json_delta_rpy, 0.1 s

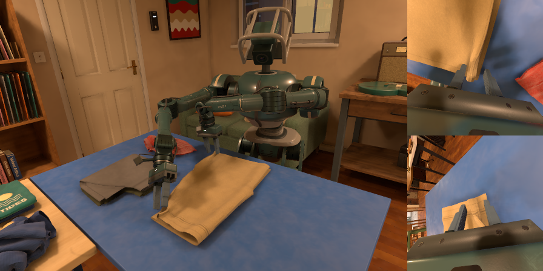R 723 -122 820, 67 33 -67, -15 -82 -55, 40. L 301 -153 812, -3 13 -99, -14 -98 -13, 40. Base. Camera 1225 342 1311, -80 -47 -37, -48 87 -6

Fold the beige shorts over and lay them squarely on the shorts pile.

{"right": {"position": {"x": -1.0, "y": -6.9, "z": 2.2}, "rotation": {"roll": -1.9, "pitch": 0.4, "yaw": 0.0}}, "left": {"position": {"x": -0.8, "y": -6.5, "z": 2.4}, "rotation": {"roll": -1.9, "pitch": 0.1, "yaw": 0.0}}}
